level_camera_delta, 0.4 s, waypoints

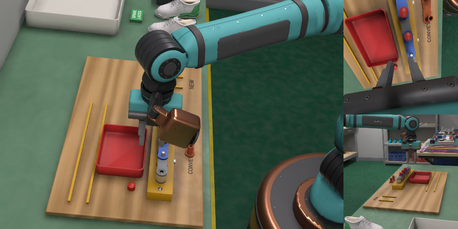R 43 856 952, 0 100 0, 100 0 -4, 34. Camera 972, 6 63 77, 99 -10 0

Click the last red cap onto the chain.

R464557444500500500500
